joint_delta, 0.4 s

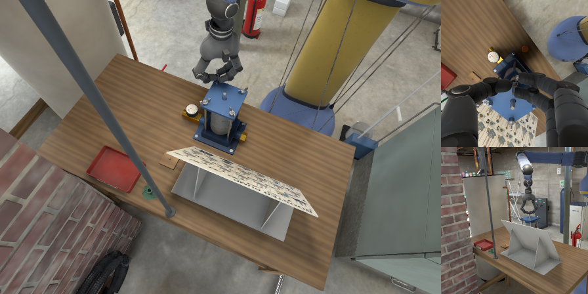R joints 109 58 -126 117 -69 0 11, 643 -399 250, 0 0 -100, -70 72 0, 5, tips 0 -16 158, 15 14 160, -15 9 160. Torso joints 874. Base. Camera 1148 -216 900, -40 -11 -91, -39 92 6

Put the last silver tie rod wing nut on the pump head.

R491497500493506495497495t500505498i500493497m500498499 B500500500
